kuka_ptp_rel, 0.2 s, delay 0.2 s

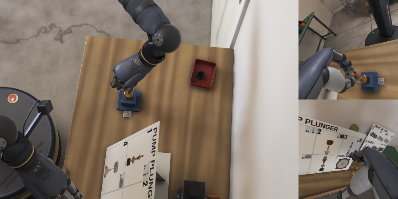R joints 97 14 -74 81 -120 93 -118, 623 -9 311, 0 0 -100, 100 0 0, 96, tips 15 -12 123, 21 106 124, 4 106 125, -13 107 122, -28 104 102. L joints 88 56 -89 71 125 -97 -101, 514 342 150, 0 0 -100, 47 88 0, 16, tips 15 -31 124, 24 -60 125, 7 -64 125, -10 -43 56, -22 -42 51. Torso joints 718. Base. Camera 927 -73 1360, -25 31 -92, 77 64 1

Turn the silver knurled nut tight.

R: PTP_REL {A1 -0.05, A2 -0.04, A3 -0.02, A4 -0.33, A5 0.00, A6 -0.16, A7 -0.23}
L: PTP_REL {A1 0.15, A2 6.72, A3 -0.41, A4 10.45, A5 -7.33, A6 14.53, A7 23.65}
L: GRIP(23.8)
L: SET_index({index_x 0.0, index_y -1.4, index_z -0.1})
L: SET_middle({middle_x 0.0, middle_y 1.2, middle_z 0.0})
